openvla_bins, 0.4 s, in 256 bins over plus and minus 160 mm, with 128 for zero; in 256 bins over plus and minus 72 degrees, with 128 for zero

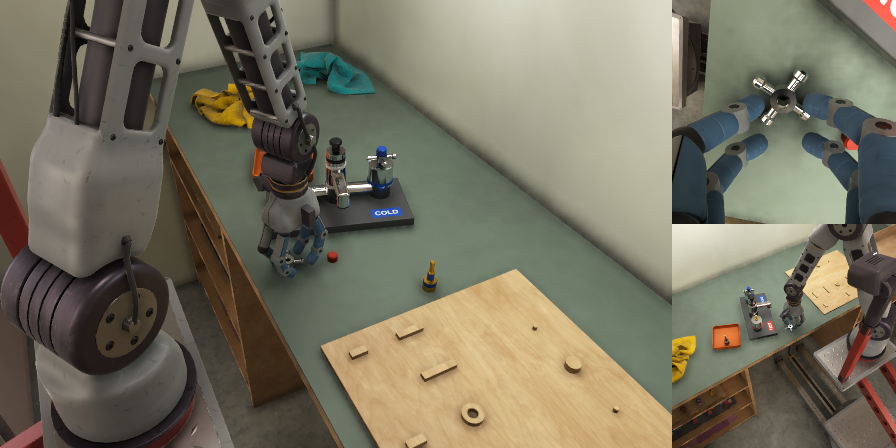R -73 61 969, 0 78 63, 71 -44 54, 30, tips 18 -23 147, 18 23 146, -18 23 147, -18 -22 146. Base. Camera 690, -1 -77 -64

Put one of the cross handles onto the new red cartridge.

128 135 134 128 128 128 37 128 133 128 128 124 128 128 124 129 128 131 128 128 128 128
